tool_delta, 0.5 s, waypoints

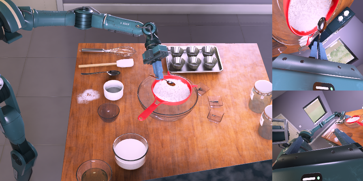R -478 951 1097, 49 7 87, 81 35 -48, 110. L 114 1260 1400, 18 50 -85, 61 -74 -30, 6. Camera 1442, 1 69 72, 100 -1 0

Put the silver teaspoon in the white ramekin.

R500500500 L503500496492493496494
